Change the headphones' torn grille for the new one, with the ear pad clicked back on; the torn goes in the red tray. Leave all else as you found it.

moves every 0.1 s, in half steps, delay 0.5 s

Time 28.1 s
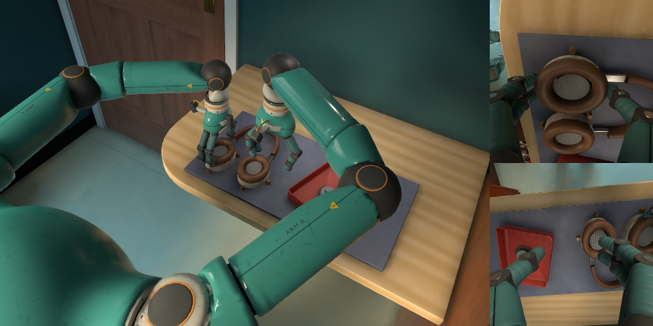C547 R519669414499600501418499557072t500455645i512544646m488544647e549618345 L487693442500600500554500584087t500554646i512450647m488450647e414634430

hold
hold
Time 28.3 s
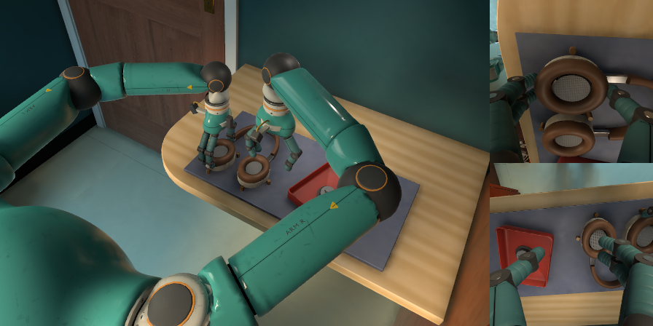C547 R519669414499600501418499557072t500455645i512544646m488544647e549618345 L487694442500600500554500584087t500554645i512450647m488450646e414635430

L498522502
L498512500
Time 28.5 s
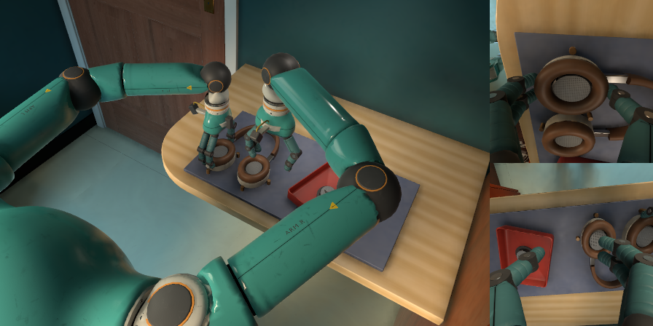C547 R519669414499600501418499557072t500455645i512544646m488544647e549618345 L487694442501600500554499584087t500554645i512450646m488450646e414635430

L498506500
L500500500
hold
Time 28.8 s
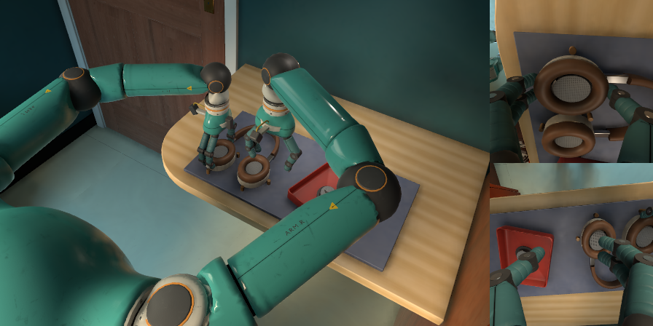C547 R519669414499600501418499557072t500455645i512544646m488544647e549618345 L487694442501600500554499584087t500554645i512450646m488450646e414635430

L500500500
hold
hold
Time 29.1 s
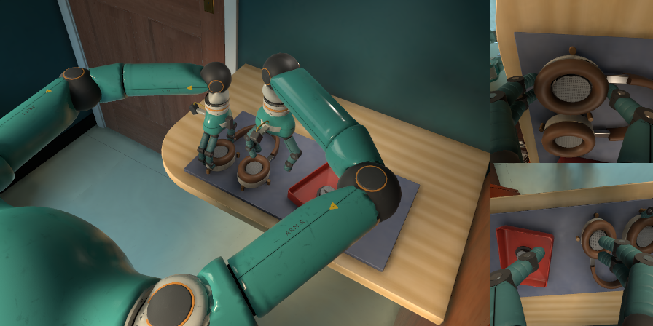C547 R519669414499600501418499557072t500455645i512544646m488544647e549618345 L487694442500600500554500584087t500554645i512450646m488450646e414635430

L500502500t500481500i500515500m500515500
L500504500t500499500i500501500m500501500
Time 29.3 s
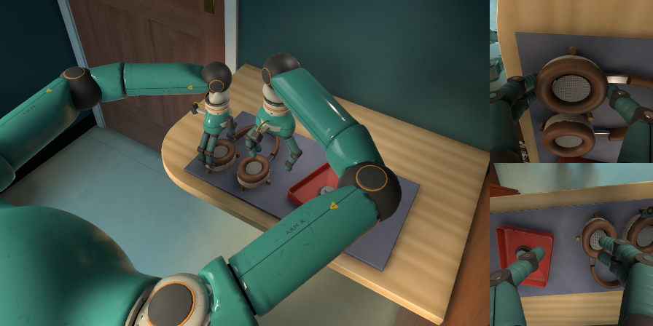C547 R519669414499600501418499557072t500455645i512544646m488544647e549618345 L487694442500600500554500584087t500554645i512450646m488450646e414635430

Lt500501500i500499500m500499500
L500502502t500502500i500497500m500497500
L500486502t500503500i500497500m500497500
L498466500t500507500i500493500m500493500
L490440499t500507500i500491500m500492500
L478422499t500504500i500494500m500494500
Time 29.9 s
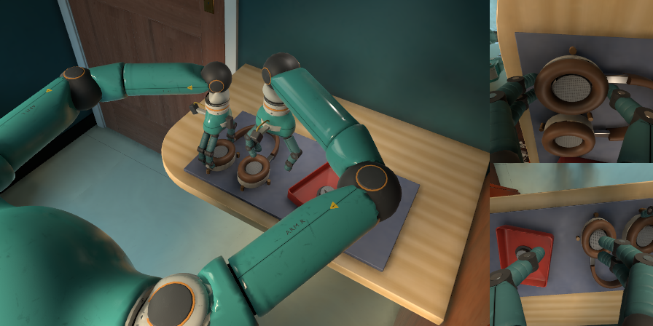C547 R519669414499600501418499557072t500455645i512544646m488544647e549618345 L487694442500600500554500584089t500555645i512449646m488449646e414635430

R500500500 L460418499t500501500
L444424500t500499500e447456515
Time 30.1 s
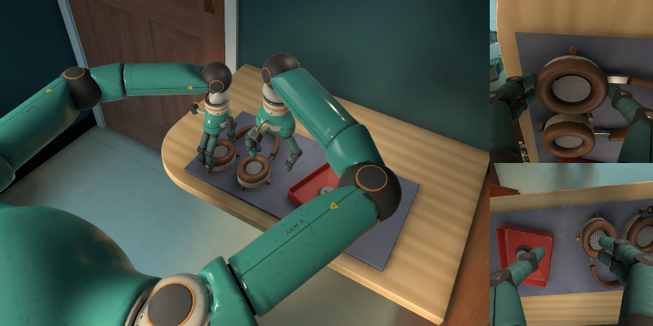C547 R519669414499600501418499557072t500455645i512544646m488544647e549618345 L487694442500600500554500584092t500557645i512448646m488447646e414635430

L448438501t500499500e451460513
L460456499
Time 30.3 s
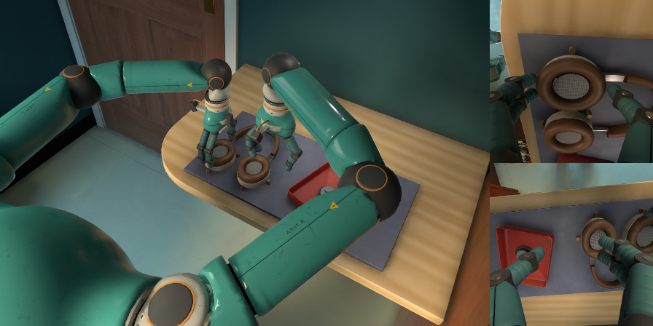C547 R519669414499600501418499557072t500455645i512544646m488544647e549618345 L487691442500600500554500584097t500559645i512445646m488445646e414633430

L478478501
hold
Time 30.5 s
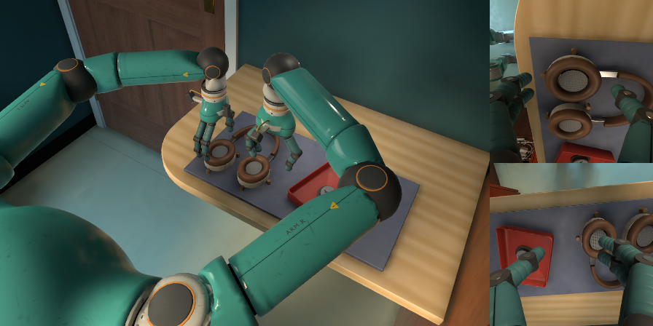C547 R519669414499600501418499557072t500455645i512544646m488544647e549618345 L485682442500600501554499584106t500563645i512440646m488440646e411629431

hold
hold
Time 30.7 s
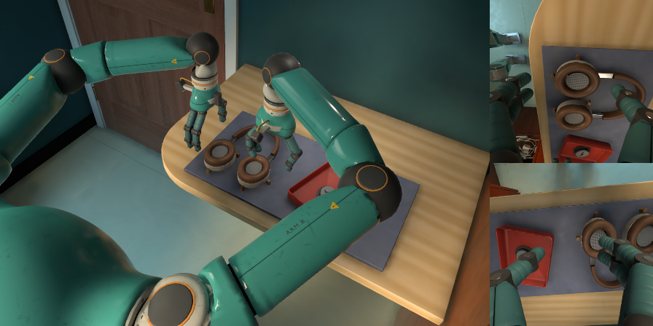C547 R519669414499600501418499557072t500455645i512544646m488544647e549618345 L479674442501600501554499584106t500563645i512439646m488439646e405624433

hold
hold
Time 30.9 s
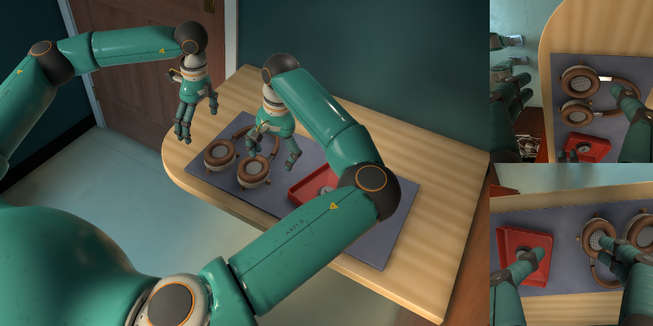C547 R519669414499600501418499557072t500455645i512544646m488544647e549619345 L474669442501600501554499584106t500562645i512439646m488439646e401621433

hold
hold
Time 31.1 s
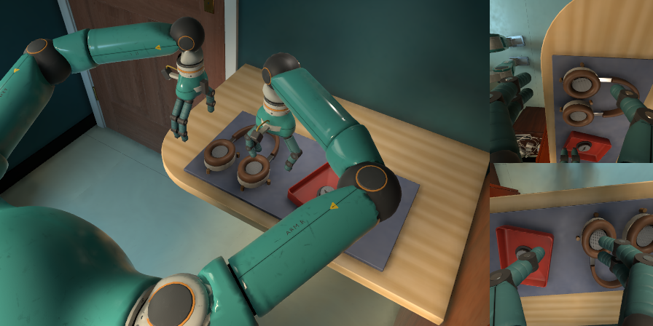C547 R519669414499600501418499557072t500455645i512544646m488544647e549618345 L473668442500600500554499584106t500562645i512439646m488439646e400621434

hold
hold
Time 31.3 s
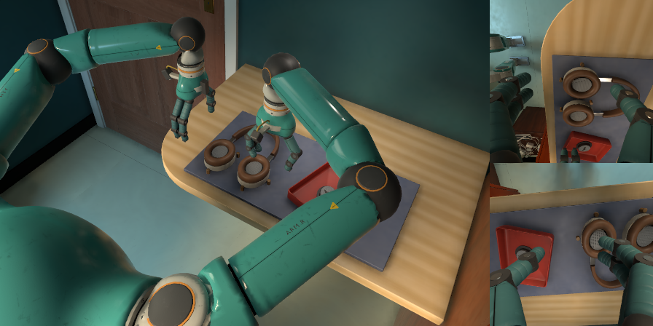C547 R519669414499600501418499557072t500455645i512544646m488544647e549618345 L474668442500600500554500584106t500562645i512439646m488439646e400621433

hold
hold
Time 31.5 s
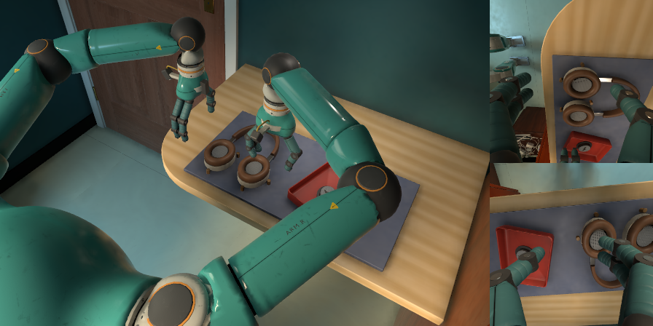C547 R519669414499600501418499557072t500455645i512544646m488544647e549618345 L474668442500600500554500584106t500562645i512439646m488439646e400621433

hold
hold
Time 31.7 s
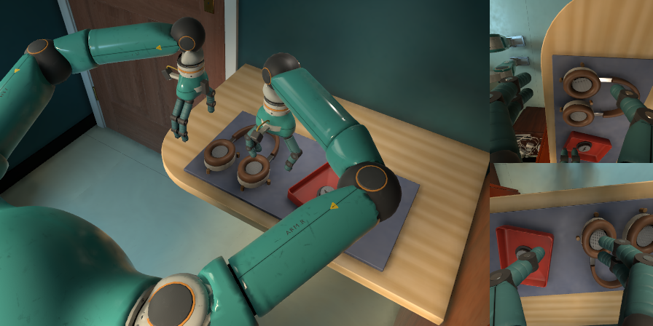C547 R519669414499600501418499557072t500455645i512544646m488544647e549618345 L474668442500600500554500584106t500562645i512439646m488439646e400621433

hold
hold
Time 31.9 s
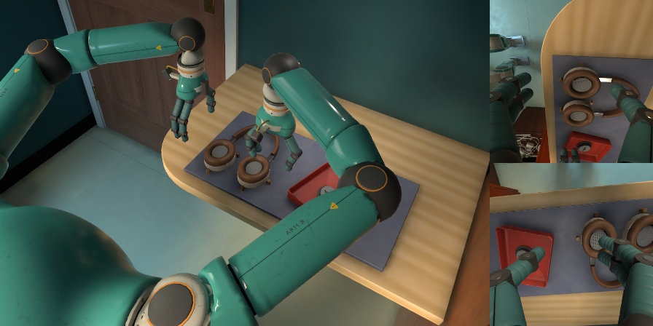C547 R519669414499600501418499557072t500455645i512544646m488544647e549618345 L474668442500600500554500584106t500562645i512439646m488439646e400621433

done
